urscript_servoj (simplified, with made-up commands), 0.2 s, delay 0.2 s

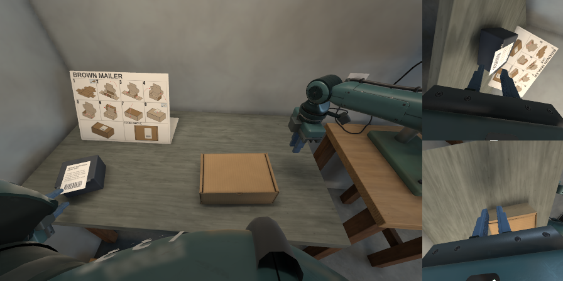R joints 91 24 -105 71 95 -77 -61, 558 -145 156, 0 0 -100, -96 -28 0, 18. L joints 53 112 -132 124 -67 -52 69, 217 510 98, 82 28 -50, 43 28 86, 35. Torso joints 379. Base. Head 15 46. Camera 107 21 588, 67 18 -72, 26 -96 0
right: servoj([1.5803, 0.4267, -1.8242, 1.2335, 1.6666, -1.3425, -1.0590])
right: rq_move(213)
left: servoj([0.9300, 1.9471, -2.3025, 2.1663, -1.1722, -0.9059, 1.2011])
left: rq_move(174)
set_torso([0.379])
set_base([0.000, 0.000, 0.0000])
set_head([0.2658, 0.8007])

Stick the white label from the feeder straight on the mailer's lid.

right: servoj([1.5791, 0.4259, -1.8249, 1.2334, 1.6657, -1.3413, -1.0583])
left: servoj([0.8969, 1.8595, -2.2093, 2.0961, -1.0860, -0.8853, 1.2017])
set_base([0.000, 0.000, -0.0002])
